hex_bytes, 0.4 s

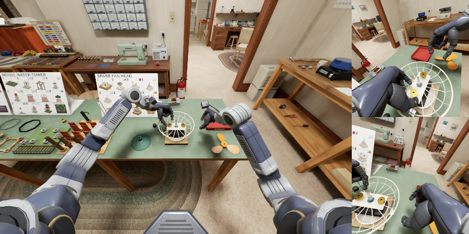R 135 457 416, -38 92 10, 23 -1 97, 30, tips 15 16 124, 15 78 125, 6 43 74, -10 40 66, -21 39 60. L -43 470 443, 32 91 -27, -64 0 -77, 22, tips 15 -21 125, 15 -73 125, 6 -43 74, -10 -40 66, -21 -40 59. Base. Head 0 45. Camera 609, 0 71 71, 100 1 0

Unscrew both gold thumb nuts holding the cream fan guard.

A3C82F8D66A482EB47B08800800800800800800800800800800800800800800800800800800800800800C57800800800800800800800800800800800800800800800800800800800800
